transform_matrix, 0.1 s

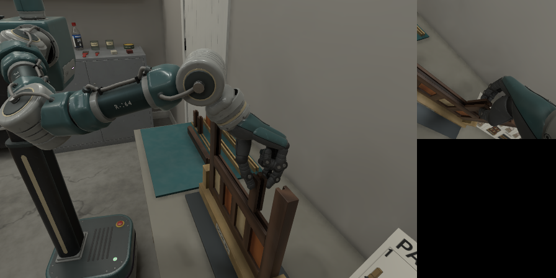R 592 -610 271, 2 -27 -96, 99 12 -2, 15, tips 15 30 124, 23 59 125, 6 60 126, -10 42 56, -22 42 51. Base. Camera 425 -944 571, 17 85 -51, 98 -19 1
matrix: -0.121 0.993 0.016 0.592 0.956 0.121 -0.267 -0.610 -0.267 -0.017 -0.963 0.271; gripper: 0.015; thumb: 0.015 0.030 0.124; index: 0.023 0.059 0.125; middle: 0.006 0.060 0.126; ring: -0.010 0.042 0.056; little: -0.022 0.042 0.051
base: 0.000 0.000 0.000

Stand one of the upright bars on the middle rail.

matrix: -0.116 0.993 0.012 0.592 0.956 0.115 -0.270 -0.610 -0.269 -0.020 -0.963 0.264; gripper: 0.000; thumb: 0.016 0.044 0.121; index: 0.022 0.052 0.123; middle: 0.006 0.053 0.123; ring: -0.011 0.042 0.056
